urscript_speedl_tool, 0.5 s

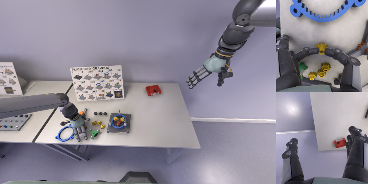R 337 348 385, 0 100 0, -100 0 2, 126, tips 0 -75 145, 23 74 147, 0 74 147, -23 74 147. L -399 732 326, 1 100 -3, -27 3 96, 11, tips 0 15 128, 23 -85 142, 0 -14 130, -23 -85 142. Base. Camera 744, 0 73 68, 100 0 0

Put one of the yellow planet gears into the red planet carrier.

speedl(in_tool([0.001, 0.001, -0.001, 0.00, 0.00, 0.00]), a=5) # right
rq_move(0) # right
set_thumb([0.000, 0.000, 0.000]) # right
set_index([0.000, 0.000, 0.000]) # right
set_middle([0.000, 0.000, 0.000]) # right
set_ring([0.000, 0.000, 0.000]) # right
speedl(in_tool([-0.064, -0.021, -0.138, 0.00, -0.01, -0.13]), a=5) # left
rq_move(255) # left
set_thumb([0.000, 0.000, 0.000]) # left
set_index([0.000, 0.014, 0.007]) # left
set_middle([0.000, 0.000, 0.000]) # left
set_ring([0.000, 0.007, 0.002]) # left
set_base([0.000, 0.000, 0.000])
